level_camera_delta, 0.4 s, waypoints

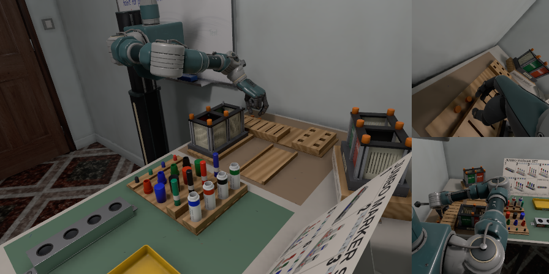R 168 434 1026, 1 100 0, 88 0 -47, 24, tips 15 27 124, 24 66 125, 7 67 125, -10 40 66, -21 39 60. Base. Camera 490, -4 46 89, 100 8 0

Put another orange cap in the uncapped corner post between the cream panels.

R517517510500500500501t500500500m500500500r500500500l500500500 B500500500
